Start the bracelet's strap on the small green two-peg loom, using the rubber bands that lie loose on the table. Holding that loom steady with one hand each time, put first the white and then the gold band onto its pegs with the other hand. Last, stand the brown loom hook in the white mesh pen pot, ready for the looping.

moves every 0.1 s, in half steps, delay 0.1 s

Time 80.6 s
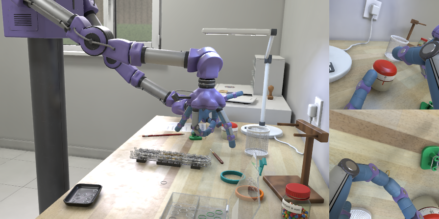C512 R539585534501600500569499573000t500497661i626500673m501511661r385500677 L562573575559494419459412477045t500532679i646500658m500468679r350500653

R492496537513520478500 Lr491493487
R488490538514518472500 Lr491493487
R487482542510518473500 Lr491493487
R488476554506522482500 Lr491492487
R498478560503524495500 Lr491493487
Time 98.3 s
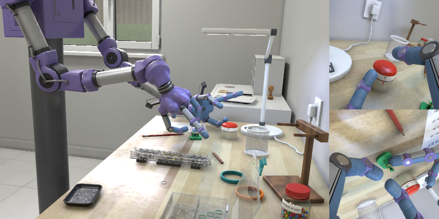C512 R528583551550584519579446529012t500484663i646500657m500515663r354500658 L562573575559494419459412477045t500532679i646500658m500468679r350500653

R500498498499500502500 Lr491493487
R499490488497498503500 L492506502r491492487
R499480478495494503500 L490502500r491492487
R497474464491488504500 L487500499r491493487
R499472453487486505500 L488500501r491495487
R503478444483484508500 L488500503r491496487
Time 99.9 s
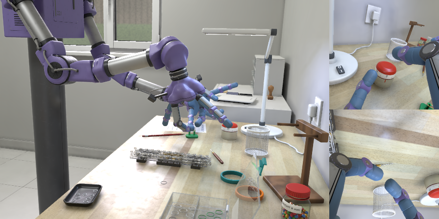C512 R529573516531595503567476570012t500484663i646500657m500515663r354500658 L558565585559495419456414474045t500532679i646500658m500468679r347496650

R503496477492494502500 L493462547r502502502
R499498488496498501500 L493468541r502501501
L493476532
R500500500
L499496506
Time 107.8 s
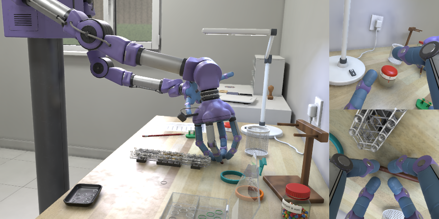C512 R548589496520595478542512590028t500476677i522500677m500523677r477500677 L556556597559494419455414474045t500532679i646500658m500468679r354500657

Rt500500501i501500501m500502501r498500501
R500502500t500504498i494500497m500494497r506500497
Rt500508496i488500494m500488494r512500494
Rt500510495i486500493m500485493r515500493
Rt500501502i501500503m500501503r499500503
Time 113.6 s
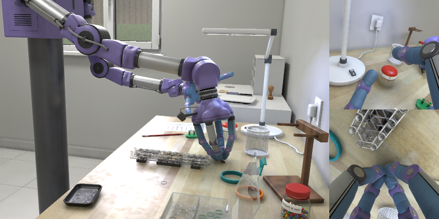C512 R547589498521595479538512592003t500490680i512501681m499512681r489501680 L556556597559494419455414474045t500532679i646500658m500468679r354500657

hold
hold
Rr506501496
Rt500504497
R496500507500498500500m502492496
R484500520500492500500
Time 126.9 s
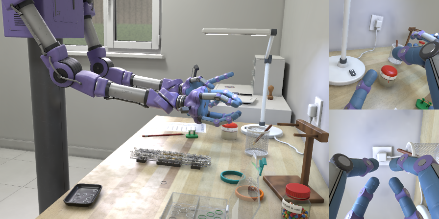C512 R563558525590500456532571563033t500474679i526500679m500526679r474500679 L555556597559494419455414474045t500532679i646500658m500468679r354500657

hold
hold
hold
hold
hold
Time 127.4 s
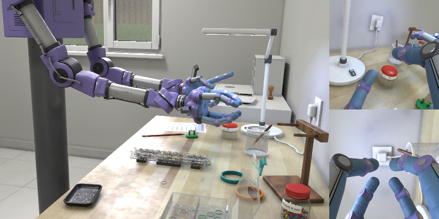C512 R563558525590500456532571563033t500474679i526500679m500526679r474500679 L555556597559494419455414474045t500532679i646500658m500468679r354500657

done
